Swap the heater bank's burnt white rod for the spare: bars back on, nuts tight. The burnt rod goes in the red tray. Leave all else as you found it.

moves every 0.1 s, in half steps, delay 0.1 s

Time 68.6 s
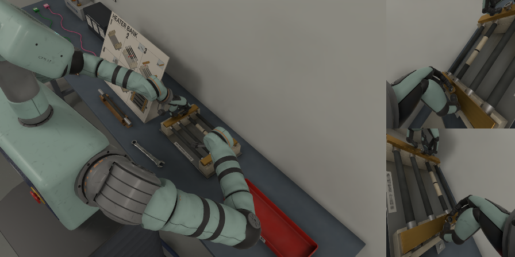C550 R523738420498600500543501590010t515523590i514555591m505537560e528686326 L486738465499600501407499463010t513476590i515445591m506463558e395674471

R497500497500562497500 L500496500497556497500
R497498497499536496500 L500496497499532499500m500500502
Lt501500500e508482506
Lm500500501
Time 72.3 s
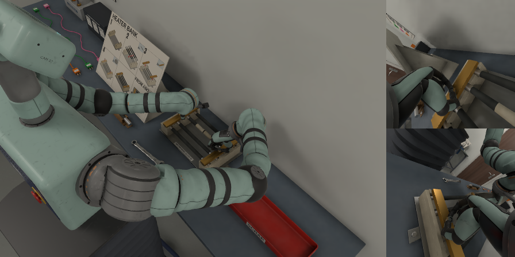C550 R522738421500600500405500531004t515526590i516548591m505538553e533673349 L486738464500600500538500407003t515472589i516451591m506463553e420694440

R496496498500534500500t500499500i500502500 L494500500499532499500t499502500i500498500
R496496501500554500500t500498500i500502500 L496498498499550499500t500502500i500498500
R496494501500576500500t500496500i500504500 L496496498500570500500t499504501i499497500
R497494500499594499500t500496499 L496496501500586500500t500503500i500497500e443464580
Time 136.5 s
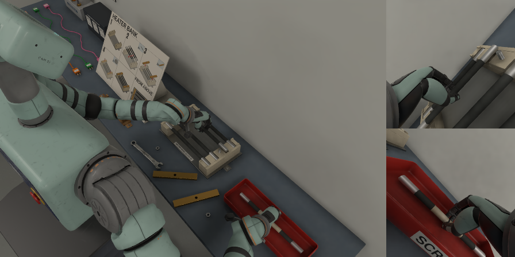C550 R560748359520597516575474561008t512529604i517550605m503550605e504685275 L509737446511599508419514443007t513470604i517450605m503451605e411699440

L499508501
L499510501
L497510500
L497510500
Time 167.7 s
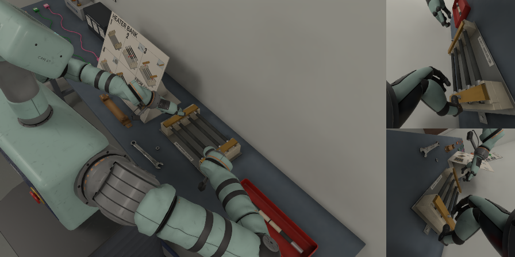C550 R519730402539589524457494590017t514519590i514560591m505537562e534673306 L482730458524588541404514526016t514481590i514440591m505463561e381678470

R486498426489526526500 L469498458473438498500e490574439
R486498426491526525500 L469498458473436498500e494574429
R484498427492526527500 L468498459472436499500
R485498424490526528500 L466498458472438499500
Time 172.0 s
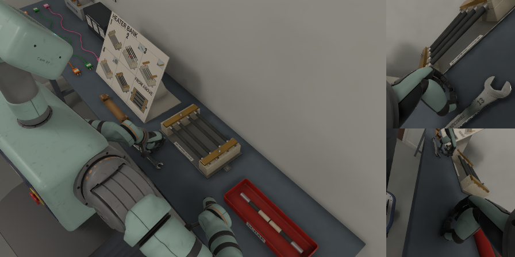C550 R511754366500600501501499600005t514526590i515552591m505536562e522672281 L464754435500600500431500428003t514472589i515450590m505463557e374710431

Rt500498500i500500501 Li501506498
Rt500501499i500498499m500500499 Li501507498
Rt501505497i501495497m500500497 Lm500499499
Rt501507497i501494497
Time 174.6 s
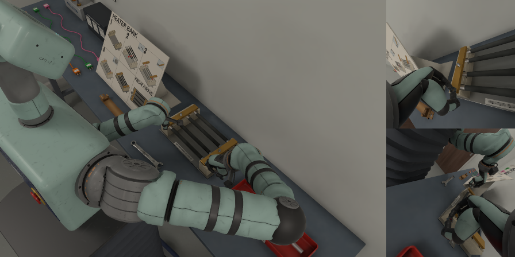C550 R518732395500600500425500566003t515527590i515549591m506537553e543653319 L475733449499600499498499400003t515472590i515451592m505462552e403710416

R510496575501464499500 L529498546501462499500e558468533
R510496575501466499500 L529496544501464499500e557462535
R509496571500468497500 L528496539501468499500e552462533
R508498558500474497500 L521498532501474499500e541466530
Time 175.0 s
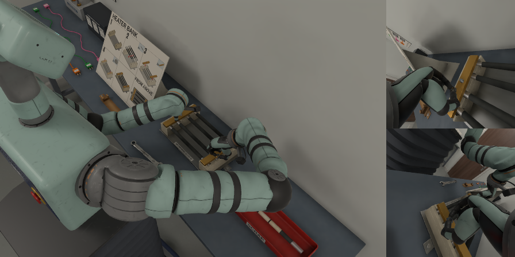C550 R521732414499600500408499539003t515527590i515549591m506537553e540660344 L483733461500600500530500405003t515472590i515451592m505462552e419701425

R503506535500484500500 L509506519501486499500e522478524
R499512514 L501512507500494500500e505490517
R496510501500498497500 L497508500
R496502498
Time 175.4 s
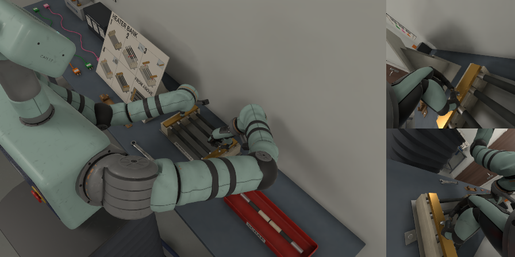C550 R522735421499600500404499529003t515527590i515549591m506537553e537663351 L486735465499600500540500408003t515472590i515451592m505462552e422698428

Li502508495
hold
hold
R499500499
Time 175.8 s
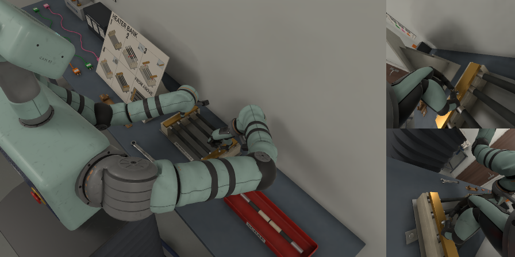C550 R522735421500600500404500529003t515527590i515549591m506537553e537662351 L486735464499600500539500408003t515472590i516451591m505462552e422698428

R499500496 Le498496510
R499500496 L497498497
R499502496
R497500497
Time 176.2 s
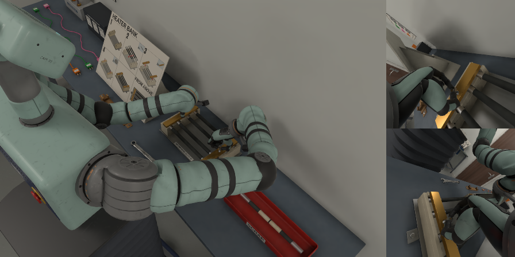C550 R522736421500600500404500529003t515527590i515549591m506537553e537663351 L486736464499600500539500408003t515472590i516451591m505462552e421698429

hold
hold
Rt501508497i502492496
hold
hold
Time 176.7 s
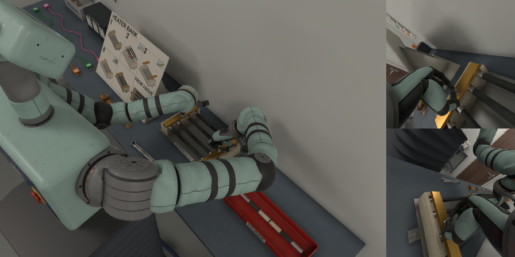C550 R522736420500600500404500529003t515527590i515549591m506537553e537663351 L486736464499600500539500408003t515472590i516451591m505462552e421698429

hold
hold
R496496498
L496496498
R497498497
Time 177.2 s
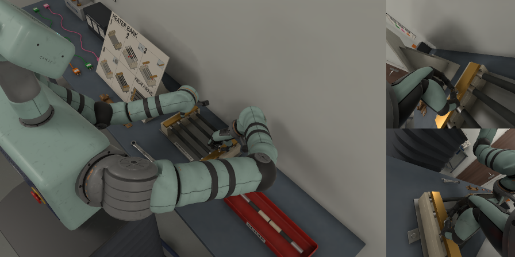C550 R522736420500600500404500529003t515528590i517549591m506537553e537663351 L486736464499600500539500408003t515472590i516451591m505462552e421698429

hold
hold
R497498500 L499500499e499494514
R497500500 L499504499e498494518
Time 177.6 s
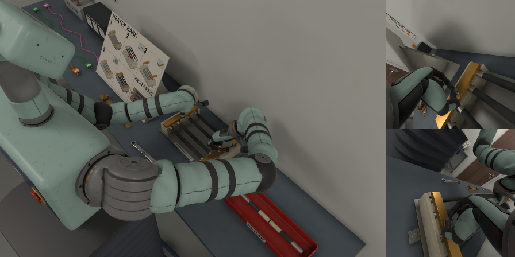C550 R522736420500600500404500529003t515528590i517549591m506537553e537663350 L486736464499600500539500408003t515472590i516451591m505462552e421698430

R497502500 L497504500e497496514
R497502500 L497504500e497496511
R497502500 L497504500
R497502500 L497504500
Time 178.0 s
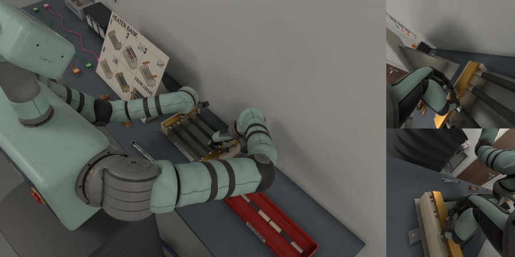C550 R522737420500600500404500529002t515528590i517549591m506537553e536664351 L486737464499600500539500408002t515472590i516452591m505462552e421697432

L497502500
hold
R497496500 Lt503492497
hold
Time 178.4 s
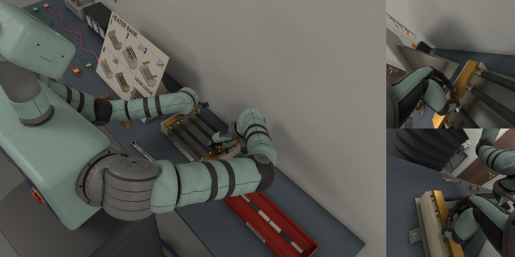C550 R522737420500600500404500529000t515529589i517546590m506537553e536664351 L486738464499600500539500408002t514472590i516451591m505462552e421697432

hold
R496498501
R496500501
hold
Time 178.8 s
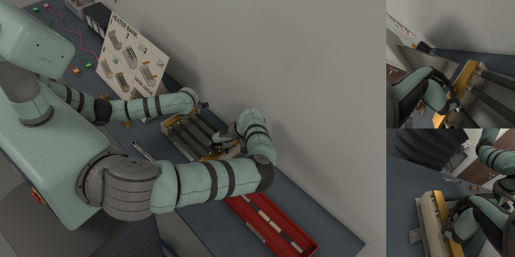C550 R522738420500600500404500529000t516529589i517546590m506537553e536664351 L486738464499600500539500408002t516471590i516451591m505462552e421697432

R499498501
hold
Rt500507498i500494498
R497498500
hold
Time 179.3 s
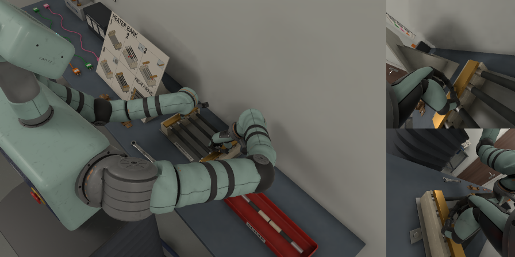C550 R522738420500600500404500529000t516530590i517546590m506537553e536664351 L486738464499600500539500408002t516471590i516451591m505462552e421697432

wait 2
Rt500506497
Rt500503499i500498499
R497496503t500499500i500501500
Rt500499500
Rt500498500i500502500
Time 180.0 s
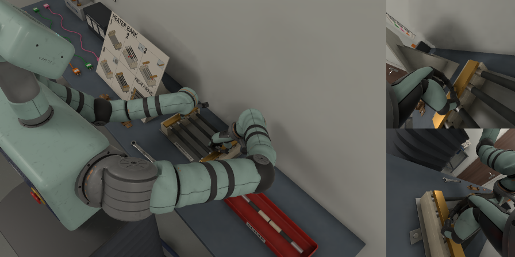C550 R522738420500600500404500529001t516528590i516547591m506537553e536664351 L486738464499600500539500408002t516471590i516451591m505462552e421697432

R499498501t500498500i500502500
Rt500496501i500504500
Rt499496500
Ri499503500
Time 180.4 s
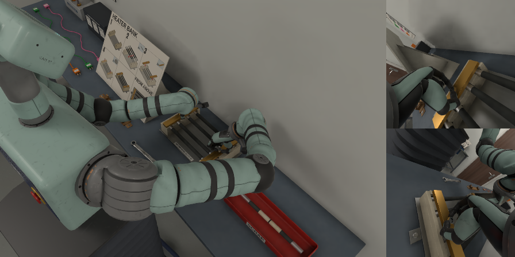C550 R522738420500600500404500529006t516525591i516550591m506537553e536664351 L486738464499600500539500408002t516471590i516451591m505462552e421697432

Rt499500499i499503500m500499503
Rt499501500i499502501m500500505
Ri499502501m500500506
Rm500500505
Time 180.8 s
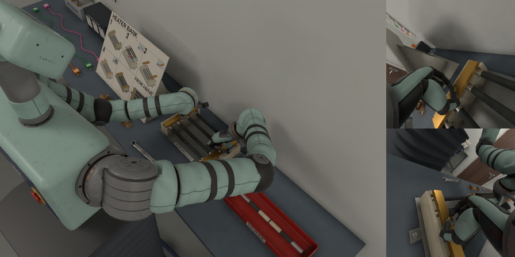C550 R522738420500600500404500529008t515524590i515553591m506537556e536664351 L486738464499600500539500408002t516471590i516451591m505462552e421697432

R497496500m500500505
R497494503
hold
hold
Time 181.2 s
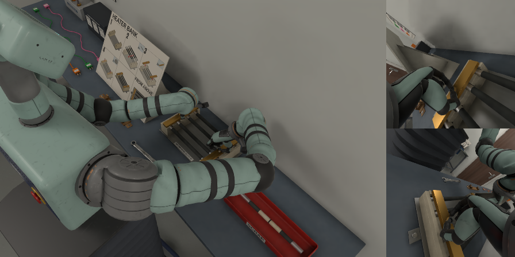C550 R522738421500600500404500529008t515524590i515554592m506537562e536664351 L486738464499600500539500408002t516471590i516451591m505462552e421697432

hold
Ri501495500
R500498500500502500500 L500496500
Ri501495500 L500496500500502500500
R497498500500502500500i501495500
R499498499500506500500t500502499i500498499 L499498501500506500500
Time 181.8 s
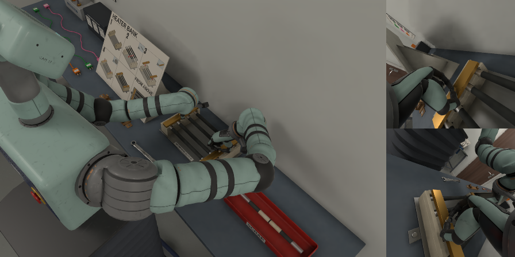C550 R522738421500600500405500530006t515524590i515550592m506537562e536664351 L486738464500600500539500408002t516471590i516451591m505462552e421697432

R499498499500514500500t500505498i500497497m500500498 L499498501500514500500
R499496499500524500500i500497497m500500497 L497498500500522500500
R499496499500534500500t500505499 L497498500500530500500
R499496499500546500500i501495498m500500497 L497498500499542499500
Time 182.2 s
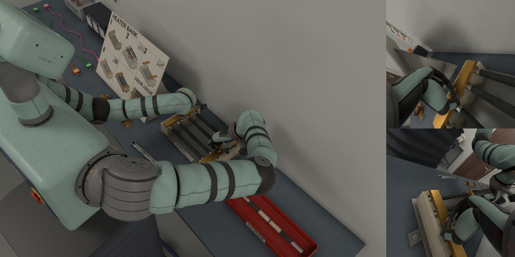C550 R522738421500600500410500543004t515526590i515549591m506537560e538664347 L486738464500600500526500404002t516471590i516451591m505462552e416698436

R497496500501556499500t501505498 L497498500499552499500e455492558
R496494501501566499500t501504499m500500497 L497498500500562500500
R496494501500574500500t501505498e518456481 L499500501499568501500
R499494501500570500500t501506497i501495497m500500497 L499500501499564501500
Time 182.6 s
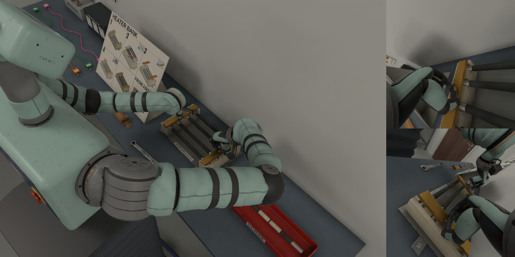C550 R522738421501600499439501579003t514526590i516548591m506537557e541658340 L486738465500600501484501401002t516471590i516451591m505462552e405695450

R499494499501562501500t502508496i501494497e510458502 L497498500499558499500
R499494499501558501500t502509496i501493496m500500498e501514475 L500498500499556499500
R500494497500570500500m500500498 L500498500497566500500
R504496496500586497500t502510496i502492496m500501498e476590451 L500498500497576500500
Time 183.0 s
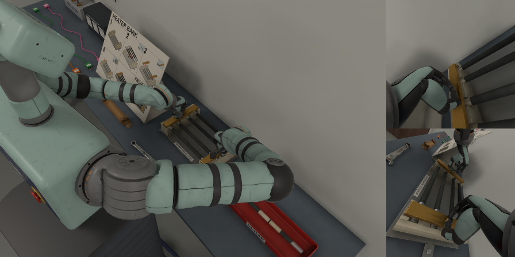C550 R522738421499600499483501599003t514527590i515548591m506537554e542659335 L486738465500600500441500419002t517471590i516451591m505462552e397688461

R503496494502588496500 L500498500499578499500
R499498493503584497500 L500500500499574499500
R497500494501574499500 L499500499499566499500
R497500494500564497500 L499500499499558499500
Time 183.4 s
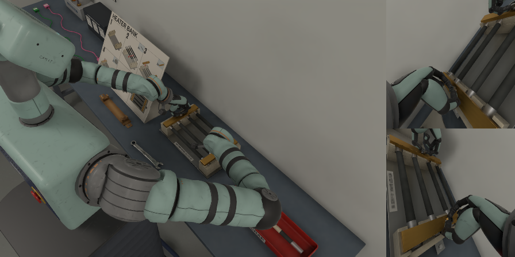C550 R523738420499600500546500589002t514528590i517548592m506538553e535675331 L486738466500600500406500465002t517471590i516451591m505462552e392678470

R497500494499552496500 L497500497499546501500e509460522
R497500494499542499500 L497500497499536501500
R499498493499524499500t501506497i500491495 L497500497500522500500
R500498492
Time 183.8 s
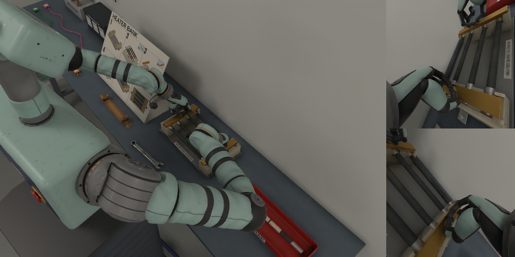C550 R522738421499600501574500567000t515531589i518547591m506538553e530682334 L487738466500600500400500497001t517470590i516450591m505462552e394671473

R500498492499502499500
hold
R502498493
L496502496
Lt499493497
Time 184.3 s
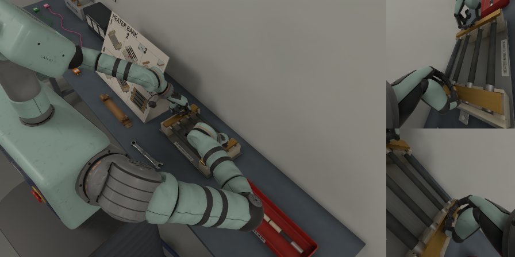C550 R522738421500600501575500566000t515531589i518546591m506538553e530683334 L487738466500600500400500499001t517470590i516450591m505462552e394671473

hold
hold
hold
L496500496
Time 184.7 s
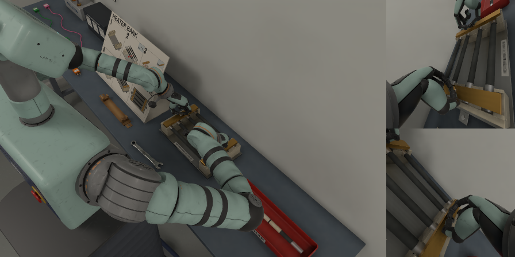C550 R522738421500600501575500566000t515531589i518546591m506538553e530683335 L487738466500600500400500499001t516470590i516450591m505462552e394671473

hold
hold
hold
Rt502505497i499492495
hold
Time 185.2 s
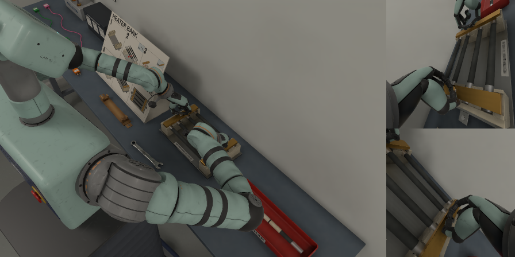C550 R522738421500600501575500566000t516531589i518546591m506538553e530683335 L487738466500600500400500499001t516470590i516450591m505462552e394671473

hold
hold
R502496490t501505498i500493497
hold
hold
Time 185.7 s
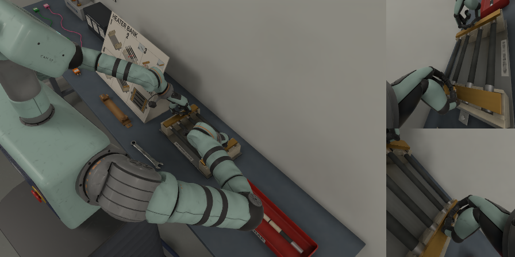C550 R522738421500600501575500566000t517531589i516547591m506538553e530683335 L487738466500600500400500499001t516470590i516450591m505462552e394671473

L496498496
hold
hold
L499496496500500500500
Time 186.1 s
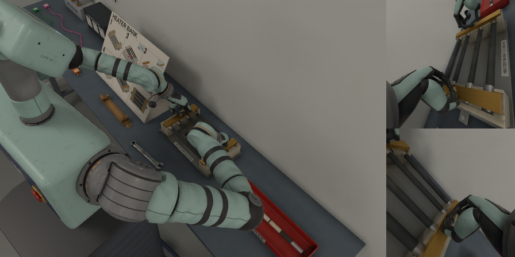C550 R522738421500600501575500566000t517531590i515547592m506538553e530683335 L487738466500600500400500499001t516470590i516450591m505462552e394671473

hold
Li501510495
hold
L499496496
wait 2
Rt499504497i502492495
hold
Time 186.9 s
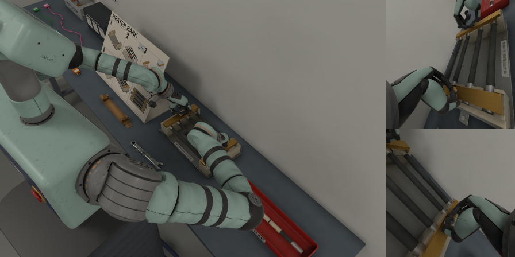C550 R522738421500600501575500566000t517531590i515547592m506538553e530683335 L487738466500600500400500499002t516471590i515451591m505462552e394671473

Rt500502499i501496498 Lt500496499i501505498
R503498489t500500501i499500500 L496500496500498500500t500499500i500501500
R506498489499496499500t500499500i498501500 L497502497500494500500t500501500i500499500
R505498490499490499500t500498500i499501500 L497500497500490500500t500502500i500499500
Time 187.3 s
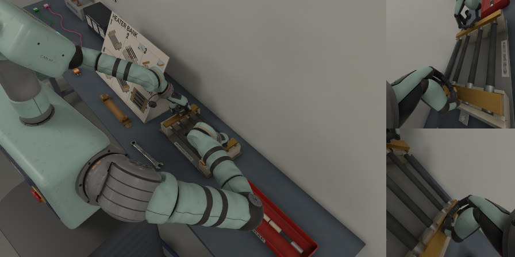C550 R522738421500600501575500566000t517531590i517548592m506538553e530683334 L487738465500600500400500498002t515471590i515450591m505462552e394671473

R503498492497478500500t500498499i500501499 L497498497500480500500t500503500i500498500
R505498493497458500500t500497499i500501499 L499496499500462500500t500503500i500498500
R507496496500434500500t499493500i499506499m500499504 L499496499501440501500t500503500i500498499
R508496500499412501500t497492501m500498506 L497494497501420501500
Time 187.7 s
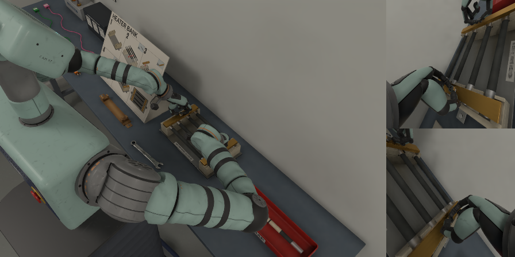C550 R523737420500600500556500583004t518528589i515551592m506538553e535676331 L486738466500600499403499475007t515474590i515447591m505462552e393677470

R507494502499408501500m500499507e539418504 L497494497501416499500
R503492503500418500500t498499501i500501500m500500505 L497496497503424497500t500501500m500501502
R498494504499426501500m500500504e524418543 L497498497503432500500i499499501m500501506
R497494503499428501500 L497498497503434500500t499501500m500502506
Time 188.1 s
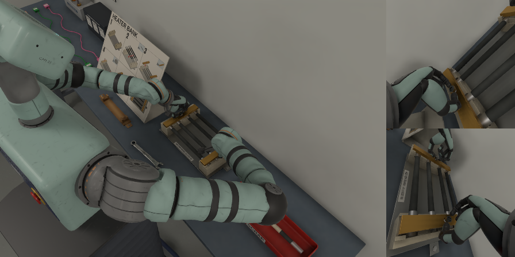C550 R523737421500600499494501600012t515522591i515556591m506537560e542659335 L486738465500600499434500425009t515475590i515446590m505463553e397688461

R500494503500434500500t500501500e503468535 L496498496503438500500m500501506
R496494501500438500500e491528508 L497498494501440501500m500500505
R490496498501436501500 L499498493501440501500
R492500497500424503500 L499496493503432500500m500499502
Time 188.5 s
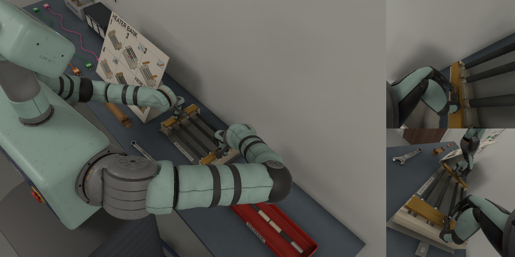C550 R523737422501600499452501588011t515523591i515556591m506536562e542657339 L486738465500600499470499405009t515476590i514445591m505464560e404694452

R497502497500412500500 L500496497503420500500e567516425
R499500499500420500500 L499498499501426501500
R499500501500438500500 L499496499501442501500
R497498500499462499500 L499496499501466501500
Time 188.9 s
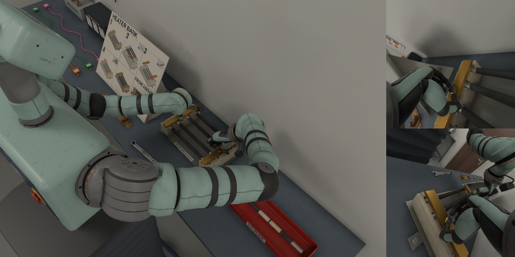C550 R522737421500600501408499540010t515523591i515556591m506536562e536666349 L486738464500600499530499404010t514476590i514445591m505464562e419697435

R497496500499486499500
hold
hold
R496498498i500499500 Lt500499500i500501500
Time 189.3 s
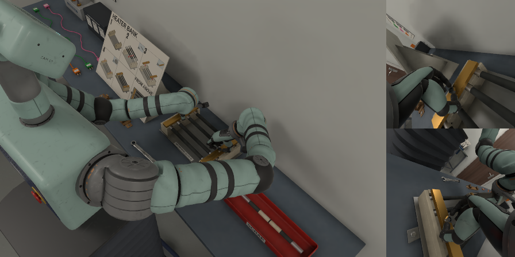C550 R522737421500600500404500529010t515523591i515556591m506536562e536666351 L486738464500600500539500408010t514476590i514445591m505464562e420697433

R497500500t500504500i500495500 Lt500495500i500505500
hold
R499498499500502500500t500504500i500495500 L497498500500502500500i500505500
R499496499500508500500t500498499i501495500 L497498500500506500500t500503500i501505500
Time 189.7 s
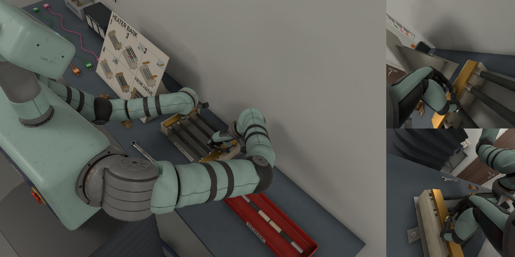C550 R522738421500600500404500529007t515525591i515552592m506536562e535666351 L486738464500600500539500408005t514473590i515448592m505464562e420697433

R497496500500514500500i501495500 L496498498500512500500t500503500i500501500
R496496498500524500500t500501498i500498498 L496498498500522500500t501498498i501503498m500500499
R499496499499534499500t501506498i501495497m500500498 L497498500499532499500t501494497i501506496m500500497e473500536
R499496499500546500500t501510497i501493495m500500497e514488471 L497498500499542499500t501492496i502508495
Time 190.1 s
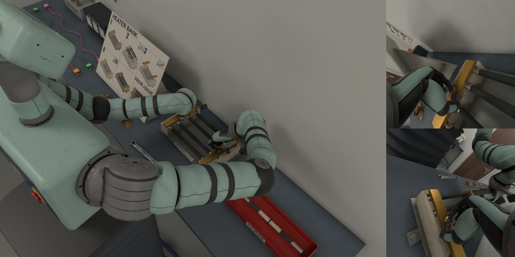C550 R522738421500600500410500543006t515524590i515549591m506536562e537665347 L486738464499600500526500403005t515474590i515450591m505464562e416698438

R499496499500556500500 L497496500500550500500t500494498i501506497m500500497
R499494499500566500500t500509497i501493497m500500497 L497496500500560500500t500496499i501505498m500500497
R496494498501574499500t501509497m500500497 L500496500499568499500i501506497e452472572
R499494499501572499500t501509496i501492496 L500496500499566499500t501500500i500503499m500500497
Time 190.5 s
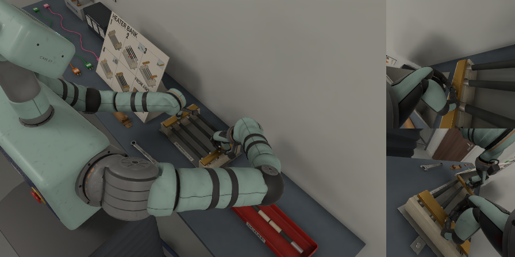C550 R523738421500600499433501574003t514526590i515548591m506536559e540662341 L485738465499600501491501400002t514471589i516451591m505463558e408696446

R500494497501566501500t502510496m500500497e510468491 L500496500497562500500t501501500i500503499
R499494496501568501500e497528467 L500496500497564500500m500500497
R500496494500578500500 L500496500499572499500
R505496493500588497500i502492496m500501498 L501494499499580499500t500497499i501505498m500499498
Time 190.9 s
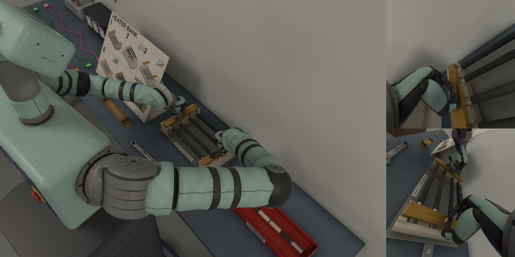C550 R523737421499600499481501598003t514527591i515548591m506536555e542658335 L486738465500600500443500418003t515473589i515451591m505463555e399688460

R502496493500586497500 L501494499497578500500t500496499
R497498494503580497500 L500496497497570500500t500495499i501506497
R496498493500570497500 L500496497499562499500t501495499i502507497e497452530
R496498493500560497500 L499496496499554499500t501495498i502508496
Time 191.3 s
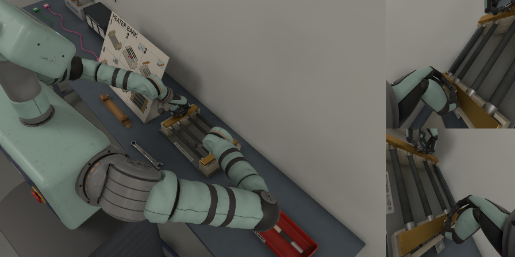C550 R523737420499600500549500587002t514528590i517548592m506537553e535677331 L487738466499600500405500468002t514471589i515451592m505462553e393675471

R496498496500550497500 L497498494499544499500t502494497i502509495
R496498496499536499500 L497498494500532500500i501510494
R497498494499518499500 L496498493500518500500
R497498494 L496498493i501510495
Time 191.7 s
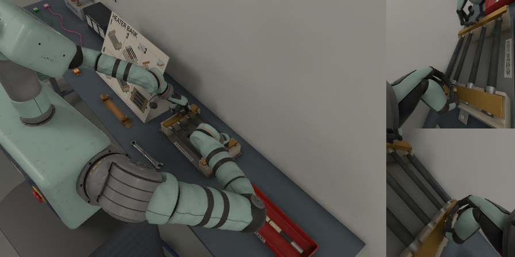C550 R523738420499600501575500567002t514528590i517548592m506537553e530683333 L487738466500600501400500497001t514470589i515451591m505462553e394670474

Li502509496m500500499
R496498496499500499500 Lt501495498i502509495
hold
L497496497
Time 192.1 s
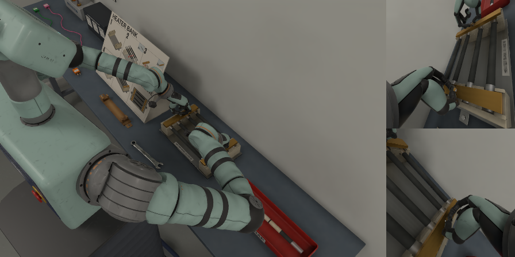C550 R523738420500600501575500566002t514528590i517548592m506537553e530683334 L487738466500600500400500499001t514470589i516451591m505462552e394670474

hold
hold
hold
L497496497
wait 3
Rt503506496i500493496 L496498493i501507496
R496498496499498499500t501503499i500497499 L495498491500496500500t500498499i500503498
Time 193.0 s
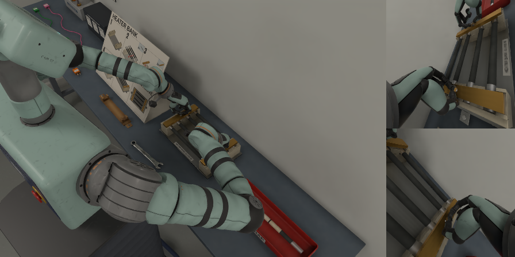C550 R523738420500600501575500566002t514528590i517548592m506537553e530683334 L487738466500600500400500499000t514470589i516452591m505462552e394670474

R496498496499492499500t500499500i501500500 L495498491500492500500t500501500i500499500
R497496494499484499500i501501500 L496496493500486500500
R499496496500468500500t500498500i500501500 L496496496499470501500t501502500i501499500
R501496499499446501500t500497500i500501499 L497496497499450501500t500503500i500499499
